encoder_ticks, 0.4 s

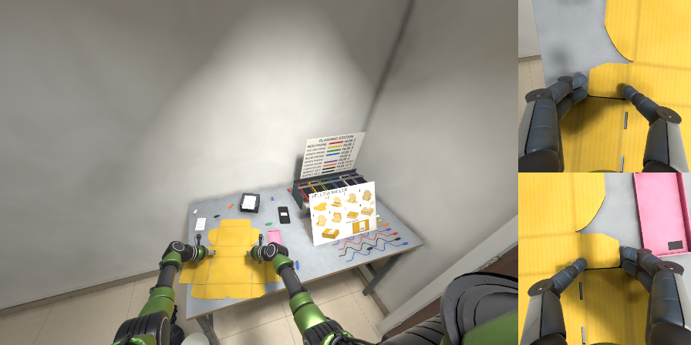R joints -5 10 70 43 -49 75, 636 -138 843, 49 -10 -86, -19 -98 0, 50, tips 0 -34 145, 12 33 146, -12 33 147. L joints 2 28 44 52 -65 46, 699 145 844, 49 -9 -87, -20 -98 0, 50, tips 0 34 145, 12 -33 146, -12 -33 146. Torso joints 755. Base. Head -13 37. Camera 121 -19 1775, 78 -18 -60, -22 -98 0
1995,2158,2849,2536,1488,2897,50,0,-34,145,12,33,146,-12,33,147,2066,2365,2547,2634,1312,2567,50,0,34,145,12,-33,146,-12,-33,146,755,0,0,2048,1902,2467

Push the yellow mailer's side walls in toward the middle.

2005,2116,2899,2557,1439,2852,51,0,-34,145,12,34,146,-12,34,146,2062,2230,2755,2605,1305,2667,51,0,35,145,12,-33,146,-12,-33,146,755,0,0,2048,1902,2467
